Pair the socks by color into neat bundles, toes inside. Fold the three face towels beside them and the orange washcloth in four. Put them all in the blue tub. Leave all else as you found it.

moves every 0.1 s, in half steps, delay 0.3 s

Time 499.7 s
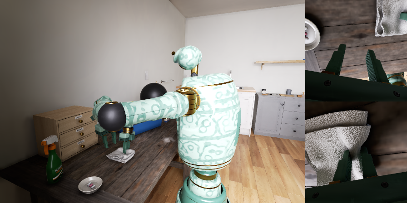C512 R460633499490598483546519586018e525581549 L448600452506599513566486574039e471539378

hold
R503506501500500500505
hold
hold
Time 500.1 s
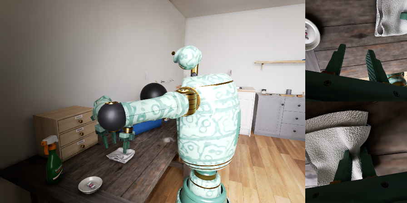C512 R460633499490598483547519586016e525581549 L448600452506599513566486574039e471539378

hold
R501488502
R502468504499500498500
R502456504498500501505
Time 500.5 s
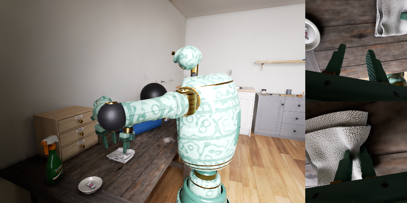C512 R460633499490598483547520586016e525581550 L448600452506599513566486574039e471539378

R502450504496500502500
R504448505496500502500
R505448506
R505444511496502502500
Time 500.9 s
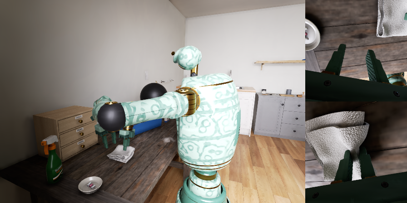C512 R460626500490598482547521586014e524579553 L448600452506599513566486574039e471539378

R506440517496506500500
R509438523496506500500
R508436527496506502500
R511436532496508502500
